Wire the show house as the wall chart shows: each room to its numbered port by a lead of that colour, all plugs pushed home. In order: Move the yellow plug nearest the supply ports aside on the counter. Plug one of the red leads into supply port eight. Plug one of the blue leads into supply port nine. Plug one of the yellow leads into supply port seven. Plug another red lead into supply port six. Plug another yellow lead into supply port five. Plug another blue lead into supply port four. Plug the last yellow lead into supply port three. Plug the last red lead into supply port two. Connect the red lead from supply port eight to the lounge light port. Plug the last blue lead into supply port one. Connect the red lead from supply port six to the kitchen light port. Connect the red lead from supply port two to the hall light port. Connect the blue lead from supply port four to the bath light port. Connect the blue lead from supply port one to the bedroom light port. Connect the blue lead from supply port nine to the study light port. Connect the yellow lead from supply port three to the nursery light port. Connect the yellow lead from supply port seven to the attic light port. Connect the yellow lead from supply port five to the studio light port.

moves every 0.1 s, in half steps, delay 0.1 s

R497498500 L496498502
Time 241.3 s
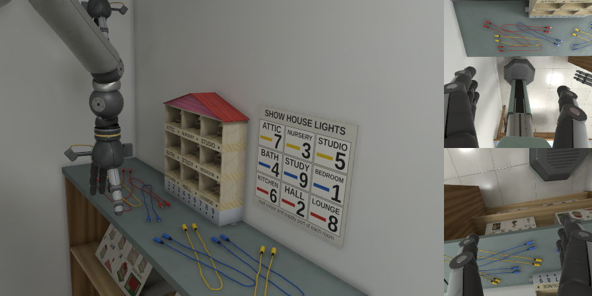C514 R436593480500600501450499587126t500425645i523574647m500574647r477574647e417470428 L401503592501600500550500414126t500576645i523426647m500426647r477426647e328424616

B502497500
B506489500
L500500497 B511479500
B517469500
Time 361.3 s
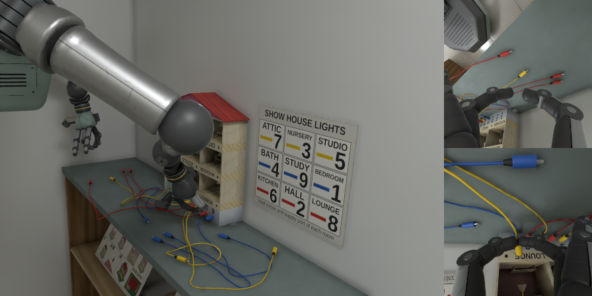C514 R480620532528588539424496564001t500490629i523593638m500508630r477590638e485539431 L381602628525597496517500599011t500515629i523398629m500486631r477397629e302495612

R431498586497514500500
R435498589497516500500e459540623
R436498587498516503500e450534619
R436498590499514502500e441528618
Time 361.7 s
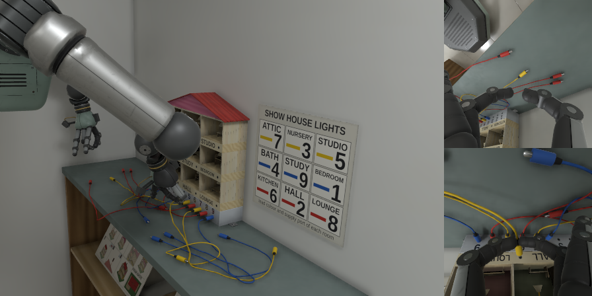C514 R465620552531589534432496573001t500490629i523593638m500508630r477590638e476548457 L381602628525597496517500599011t500515629i523398629m500486631r477397629e301495612

R440502585499514502500e437520610
R443504580499514502500
R458516566499510502500
R476532551499506502500
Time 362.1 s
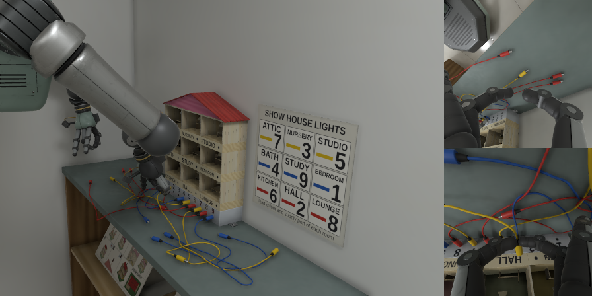C514 R453622570533590529439497579001t500490629i523593638m500508630r477590638e463551478 L381602628525597496517500599011t500515629i523398629m500486631r477397629e301495611

R498538533497504505500
R515534523493502510500
R524522515486500520500
R524508512481498531500m500496498
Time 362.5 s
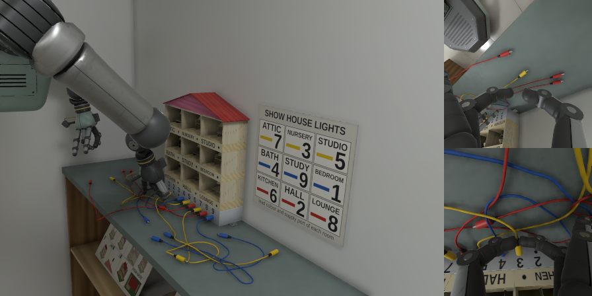C514 R455630576525594522441497581001t500490629i523593638m500508630r477590638e458548487 L381602628525597496517500599011t500515629i523398629m500486631r477397629e301495611

R514502508483498527500m500497498
R507498505486498520500
R501498498493500510500i500503498
R500496497498500503500
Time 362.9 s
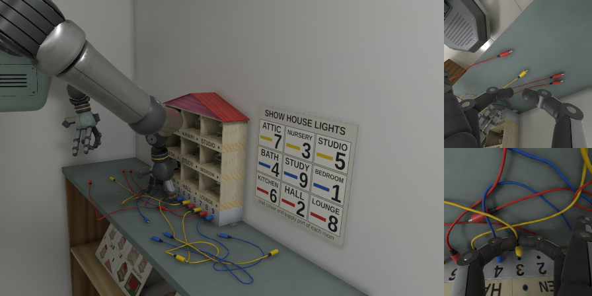C514 R457631578510599512441496580001t500490629i523593637m500508630r477590638e455543495 L381602628525597495517500599011t500515629i523398629m500486631r477397629e301495611

hold
hold
hold
hold
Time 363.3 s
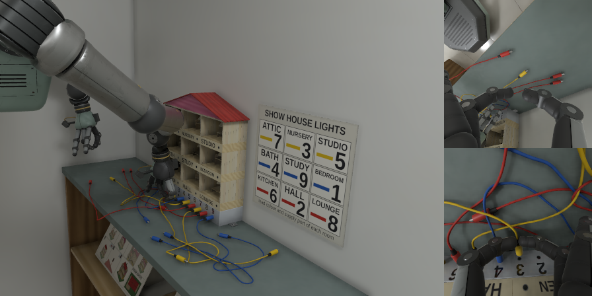C514 R457631577510599512440497580001t500490629i523595635m500508630r477590638e455543495 L381602628525597496517500599011t500515629i523398629m500486631r477397629e301495611

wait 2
R501496496
R504494498
R507496500
R506498502
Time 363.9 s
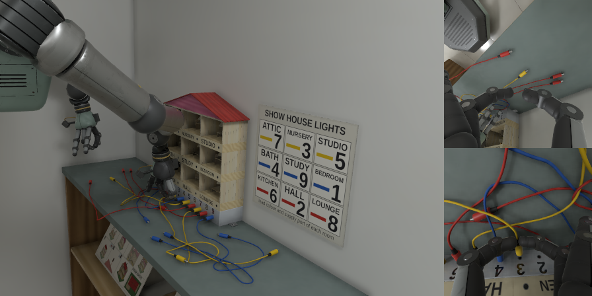C514 R458630578510599512440497580001t500490629i523595635m500508630r477590638e455542495 L381602628525597496517500599011t500515629i523398629m500486631r477397629e301495611

R506500502
R504500501
R504500498
hold
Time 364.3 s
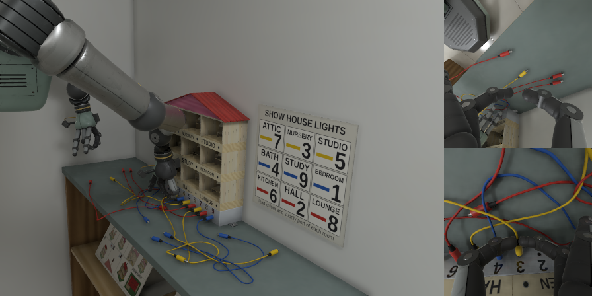C514 R459631578510599512440497580001t500490629i523595635m500508630r477590638e455542496 L381602628525597496517500599011t500515629i523398629m500486631r477397629e301495611

hold
R501500498501500498500m500496498
R500500500503500495500t500503498i500499501m500495497r500498501
R503498502506498492500i500497502m500494497r500495503
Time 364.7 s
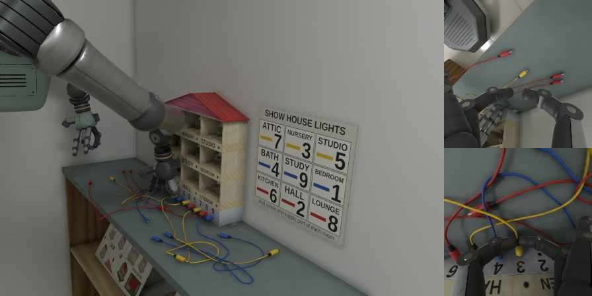C514 R459631579511599512440497580001t500490629i523595635m500508630r477590638e455542496 L381602628525597496517500599011t500515629i523398629m500486631r477397629e301495611

R505498503509498491500i500496503r500494504
R509496504509498491500i500496503r500494504
R514494508t500504498i500498501r500493504
R515494510502500497500
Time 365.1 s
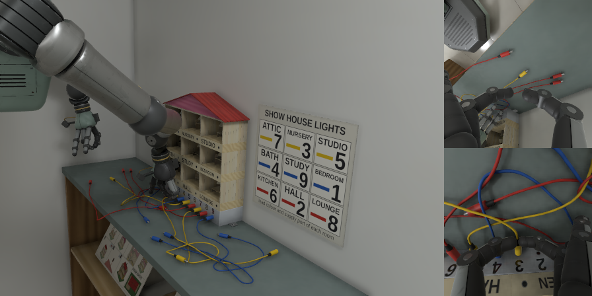C514 R460631579516597517439496579001t500489629i523590639m500508630r477584642e457544493 L381602627525597496517500599011t500515629i523398629m500486631r477397629e301495611

R516492512
R515494510i500496502m500494497r500497501
Ri500495503
R514492508i500494503
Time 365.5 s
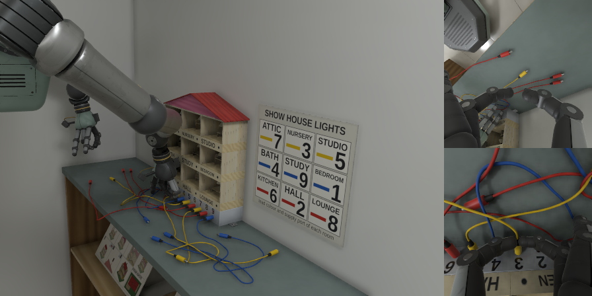C514 R460631580517597517439497579001t500489629i523587641m500508630r477579645e456543494 L381602628525597496517500599011t500515629i523398629m500486631r477397629e302495612

hold
Ri500496502
Ri500495503
hold
R509494504 L506500502500492500500
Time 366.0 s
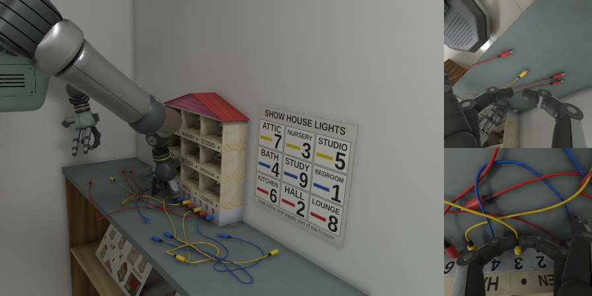C514 R460631580516597517439496579001t500489629i523584642m500508631r477578645e456543494 L381602627525597496517500599011t500515629i523398629m500486631r477397629e302495612

R506496502i500497501 L510500507500482500500
R501498498500500500500 L518498513500466500500
R498498496i500498501 L526498519500450500500
R496498495t500502498i500504498m500497497r500506497 L531498522500438500500
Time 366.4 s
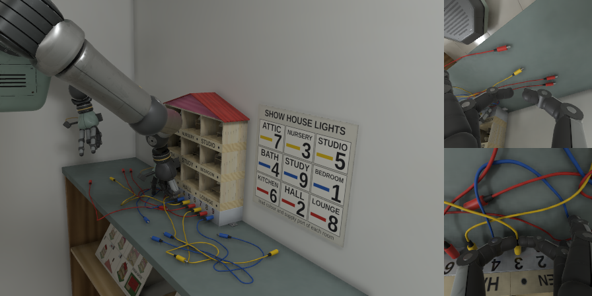C514 R460631580516597518439496579001t500489629i523583643m500508631r477578645e457544493 L385602631526597502491500600011t500515629i523398629m500486631r477397629e304496613

R495498494t500498499i500512492m500502499r500516491 L533498526500430500500
R493496493t500496500i500517488m500506500r500518489 L536496528498426499500
R491492491t500495500i500513491m500506501 L536496528498426499500
R488486489i500509493r500511492 L536498528500424500500
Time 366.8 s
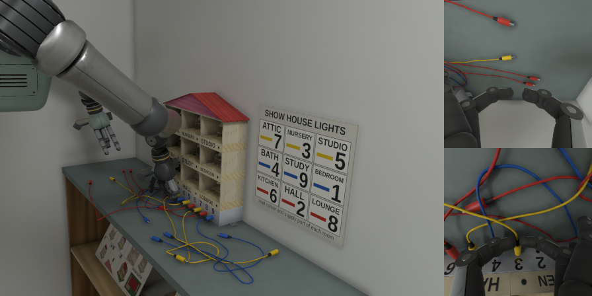C514 R459630579516597518439496579008t500486629i523598633m500512630r477595635e457544492 L393602638522597514440502580011t500515629i523398629m500486631r477397629e313496618

R485482487t500498500r500508494 L539500528500424500500
R483474486 L538506529500426500500
R484464484i500503497 L538516529500426500500e588506528
R488448482 L539538528500424500500
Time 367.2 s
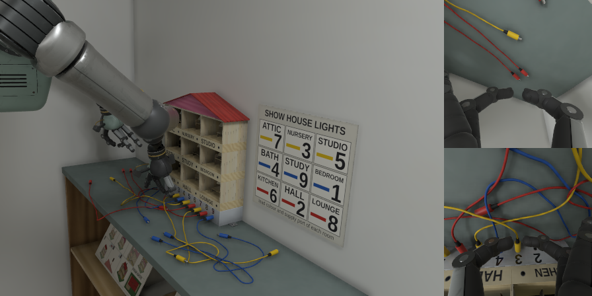C514 R456625577517597518439496579012t500484629i523599632m500514631r477603629e458545490 L401605645511597523406502535011t500515629i523398629m500486631r477397629e329498624

R499436477498498499500 L536556528501426498500
R509428463498494499500e539472491 L531564522501438498500
R519426449500490500500e580428483 L526560519501450498500
R529434425498488499500e600406466 L520550514501460498500
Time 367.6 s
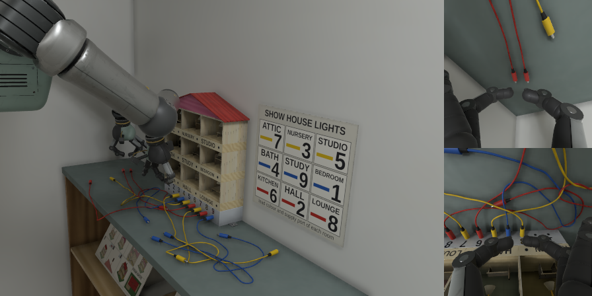C514 R457610570516597519435496576012t500484629i523600632m500514631r477603629e469538486 L408618652499597526401503487011t500515629i523398629m500486631r477397629e349505627

R538450397497484500500e598412435 L513534506501472498500
R544466379497480500500e592416411 L506520502500484500500
R544482372497478500500e583414397 L501506498500494500500
R543494374497478500500e567412395
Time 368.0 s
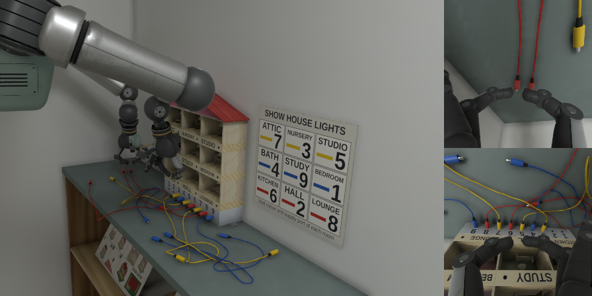C514 R466602546515597521425498566012t500484629i523600632m500514631r477603629e489520467 L411624653496597525404503473011t500515629i523398629m500486631r477397629e355508626

R546498373497478500500e551430384
R545498375499478502500e532462366 L498498499
R545500375499478502500
R545500378500478500500
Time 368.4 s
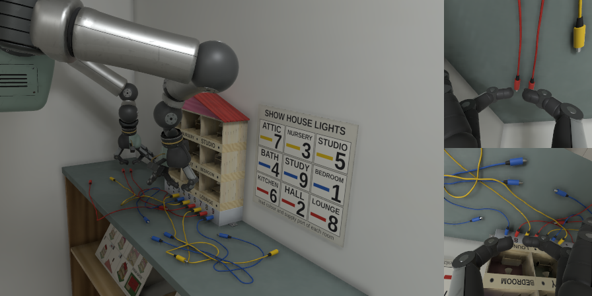C514 R476602519512597522415498552012t500484629i523600632m500514631r477603629e497509438 L410624653496597525404503473011t500515629i523398629m500486631r477397629e355508626

R545500375500478500500
R544498376500478500500
R545500375500478500500
R542500378500478500500
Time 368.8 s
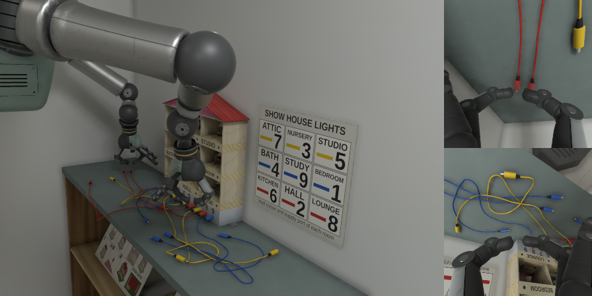C514 R487602492508597524407499537012t500484629i523600632m500514631r477603629e491506405 L410624653496597525404503473011t500515629i523398629m500486631r477397629e355508626

R544500376500478500500
R542498382501480498500
R537498396501482498500
R529500418498484499500
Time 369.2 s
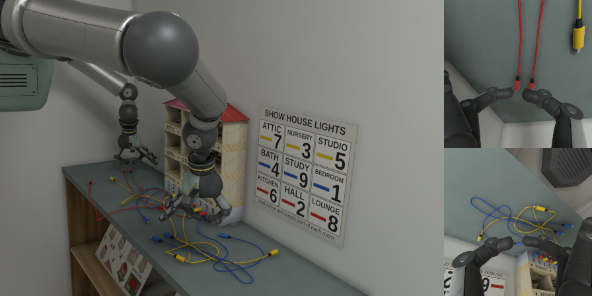C514 R496602467505596526403499523012t500484629i523600632m500514631r477603629e477501382 L410623653496597525404503474011t500515629i523398629m500486631r477397629e355508626

R519500445498490499500
R511498471500496500500
R504498488500498500500
hold
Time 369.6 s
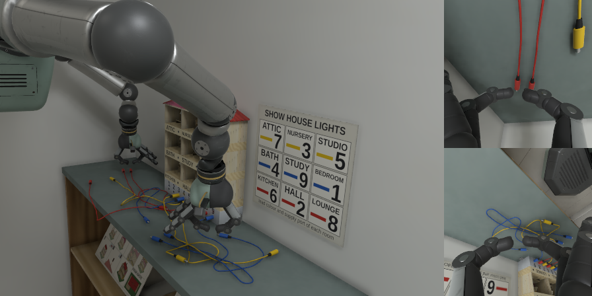C514 R499602459504597526402500518012t500484629i523600632m500514631r477603629e472500377 L411624653496597525404503474011t500515629i523398629m500486631r477397629e355508626

hold
hold
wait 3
L499502504
L500510507501498498500
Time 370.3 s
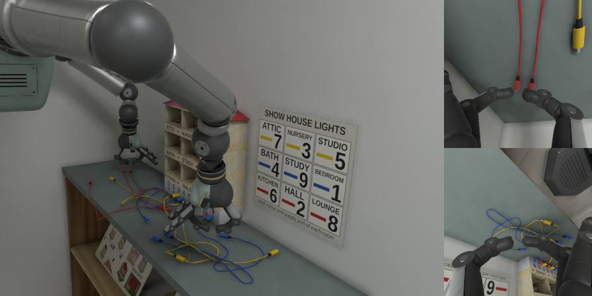C514 R499602459504597526402500518012t500484629i523600632m500514631r477603629e472500377 L411624654496597525404503473011t500515629i523398629m500486631r477397629e356508626

L500522507
L499530504
L497536500
L498534499
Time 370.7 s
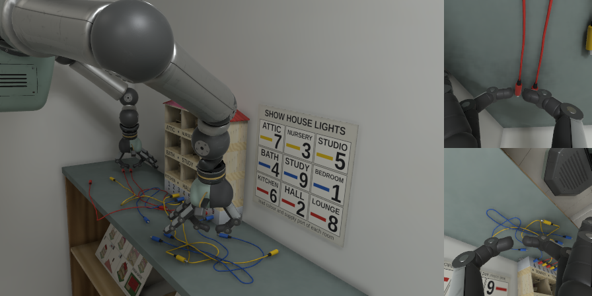C514 R499602459504597526402500518012t500484629i523600632m500514631r477603629e472500377 L411630655496597526404504473011t500515629i523398629m500486631r477397629e358512625

L498528499
L498518499
hold
L496506499t500501501
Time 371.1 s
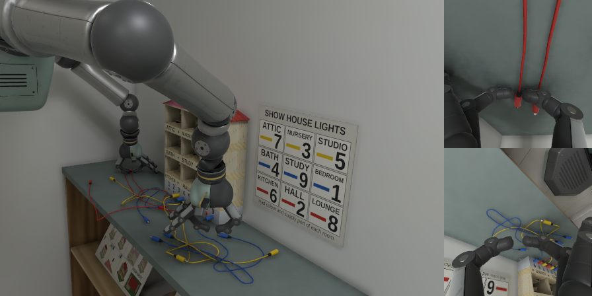C514 R499602458504597526402500518012t500484629i523600632m500514631r477603629e472500377 L411634655496597526404503473010t500514628i523398629m500486631r477397629e360514625

L496506502t500502502
hold
hold
Lt500503502
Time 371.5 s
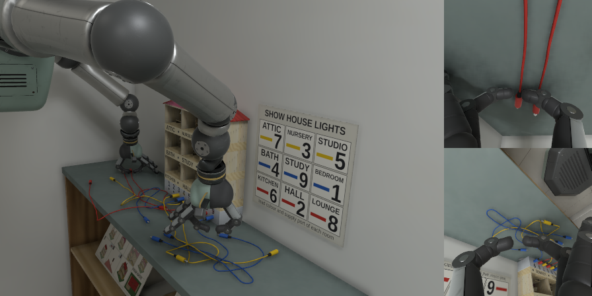C514 R499602458504597526402500518012t500484629i523600632m500514631r477603629e472500377 L411634655496597526404503473010t500514628i523398629m500486631r477397629e360514624

L494504501
L494500501t500503503
L493498500t500503503
L494500501
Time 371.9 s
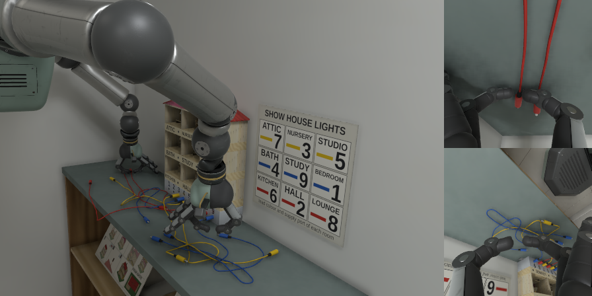C514 R499602459504597526402500518012t500484629i523600632m500514631r477603629e472500377 L411634655496597526404503473011t500515629i523398629m500486631r477397629e360514625

L494502501t500503502
hold
Lt500498501m500503500
Lt500495500m500505500
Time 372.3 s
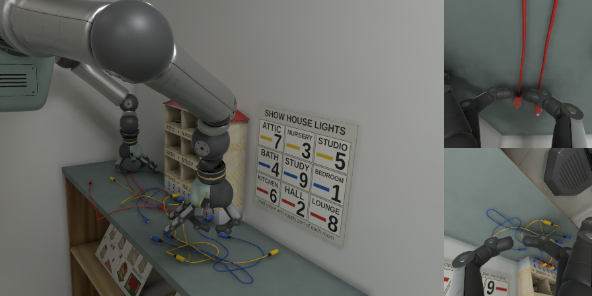C514 R499602459504597526402500518012t500484629i523600632m500514631r477603629e472500377 L411634655496597526404504473011t500515629i523398629m500486631r477397629e360514625

Lm500505500
L497504500t500496500m500505500
Lt500496500m500505500
Lt500501500m500502499
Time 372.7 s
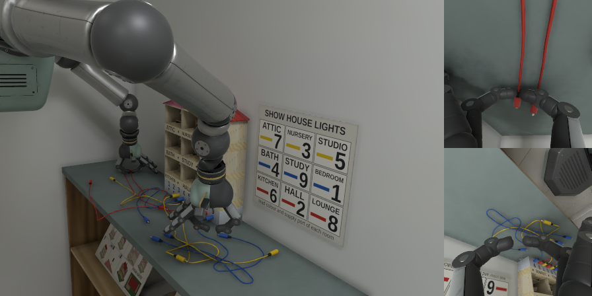C514 R499602459504597526402500518012t500484629i523600632m500514631r477603629e472500377 L411634654496597526404503473002t500511629i523398629m500491631r477397629e360514625

Lt500499499i500503502m500504497r500503503
Lt500499498i500506505m500505496r500506505
L496500502t500497499i500506505m500505497r500506505
L494496501i500506505r500506505
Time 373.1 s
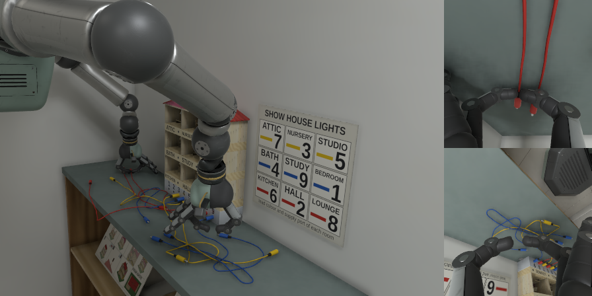C514 R499602459504597526402500518012t500484629i523600632m500514631r477603629e472500377 L411634655497597526404504473001t500511628i523399631m500492630r477402633e359514625

L496490499i500506505m500505498r500506505
L497482500i500506505r500506505
L500478500i500506505e505484503
L498480499i500507505r500502501e500486503
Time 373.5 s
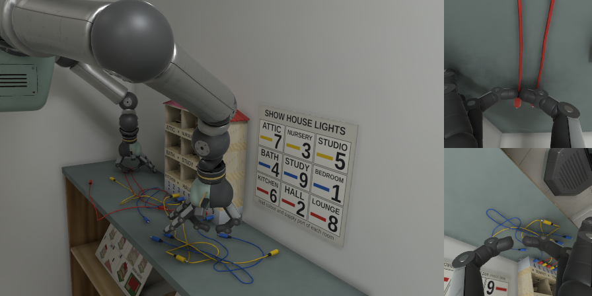C514 R499602459504597526402500518012t500484629i523600632m500514631r477603629e472500377 L411631655497597526404504473001t500511629i523406636m500492631r477408638e358512625

L498486499
Li500503502
Li500503501r500504502
hold
Li500503502r500505503
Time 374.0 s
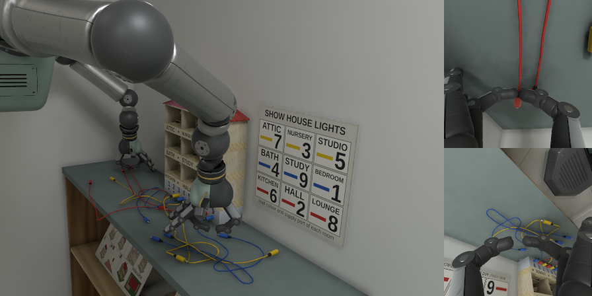C514 R499602459504597526402500518012t500484629i523600632m500514631r477603629e472500377 L411630655496597526404504473001t500511629i523413640m500492631r477412640e358511625

L497496498503500502500i500505502r500505503
L492490494510500503500i500504502
L489478485519502504500i500501500r500501500
L488466472530508506500i500498499m500504498r500499499
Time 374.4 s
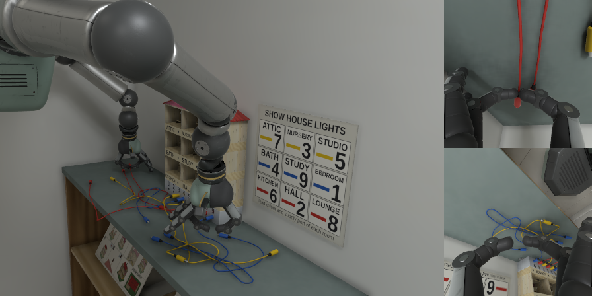C514 R499602459504597526402500518012t500484629i523600632m500514631r477603629e472500377 L409627654495594533404504474001t500511629i523417642m500493631r477416642e357510626

L495460452534520504500t500498499i500497499r500498499
L505468430526536499500i500497499r500497499
L513480409513552492500i500498499r500498499e469488502
L520492396501564491500e456486503
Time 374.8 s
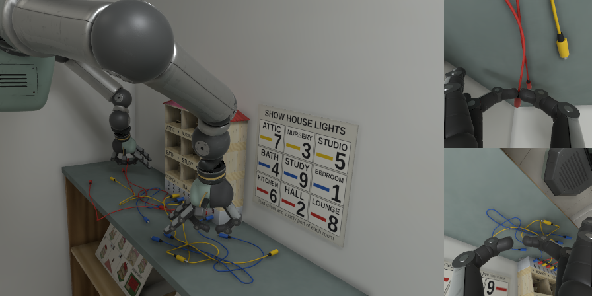C514 R499602459504597526402500518012t500484629i523600632m500514631r477603629e472500377 L411621639507586550400508501001t500511629i523413641m500492631r477413641e352508626

L526496391494572491500e448488500
L534498389490576490500i500499499r500499499e443498497
L541498394488574489500e455506495
L549498400487574491500e482504497
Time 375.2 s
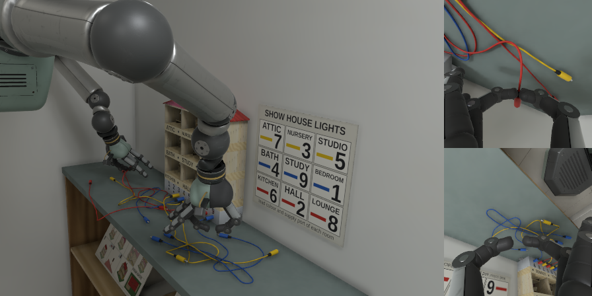C514 R499602459504597526402500518012t500484629i523600632m500514631r477603629e472500377 L419621615536588532416515552001t500511629i523413640m500492631r477413640e342507626

L556496407489566495500e516504502
R500500500 L565498409491554496500i500499500r500499499e548510502
L568500411492538497500e568514501
L570502415494522498500e587520495
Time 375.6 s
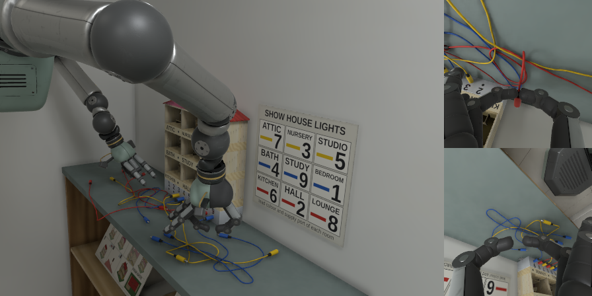C514 R499602459504597526402500518012t500484629i523600632m500514631r477603629e473500377 L433620594547588510443521580001t500511629i523411640m500492631r477412640e351509626

L565508426e591526489
L555520446e583530483
L548532470499502502500
L538536495495504507500i500499499
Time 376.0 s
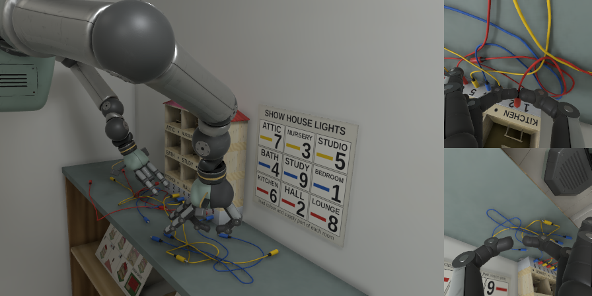C514 R499602459504597526402500518012t500484629i523600632m500514631r477603629e473500377 L446625582546588507447522582001t500511629i523411640m500492631r477412639e369515623

L531532512490504515500
L526518516483506524500
L518508513479508529500
L509502509485506524500
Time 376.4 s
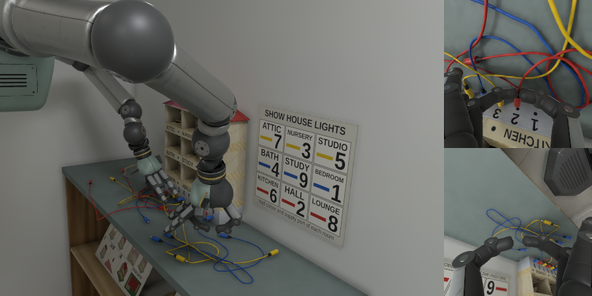C514 R499602459504597526402500518012t500484629i523600632m500514631r477603629e472500377 L452630585531595494447523581001t500511629i523411639m500492631r477412639e379515620

L504498505491504516500
hold
hold
hold
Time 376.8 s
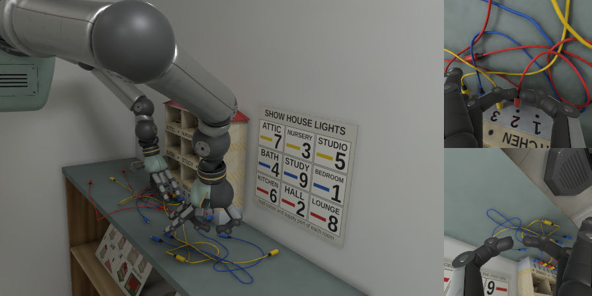C514 R499602459504597526402500518012t500484629i523600632m500514631r477603629e472500377 L453630585525596490446522581001t500511629i523410639m500492631r477412639e382515619

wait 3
L497500500
hold
hold
L498496503
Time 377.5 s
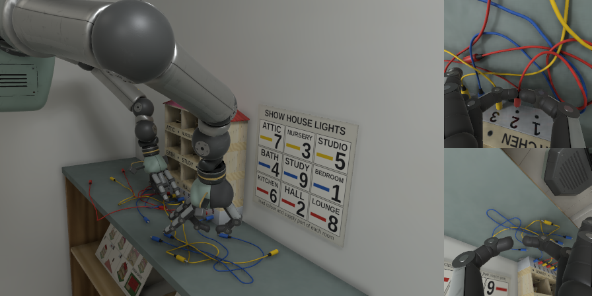C514 R499602459504597526402500518012t500484629i523600632m500514631r477603629e472500377 L453630585525596490446522581001t500511629i523410639m500492631r477412639e382515619

L498494503
L500494503
L504494505
L507496507
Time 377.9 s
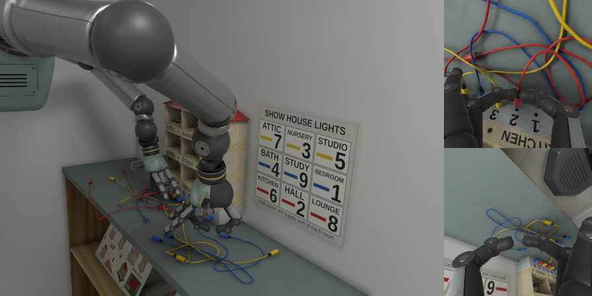C514 R499602459504597526402500518012t500484629i523600632m500514631r477603629e472500377 L453629586525596490446522581001t500511629i523410639m500492631r477412639e382514619

L507500507
L505502506
L502502504
hold
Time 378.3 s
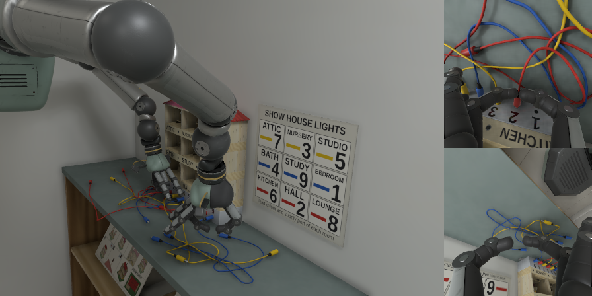C514 R499602459504597526402500518012t500484629i523600632m500514631r477603629e472500377 L455630587524596490446522581001t500511629i523410639m500492631r477412639e383514619

hold
L502500501502500497500t500497498i500501501m500505497
L502502501503500495500i500504503m500506496r500503502
L502502501504500491500t500496498i500506503r500504503
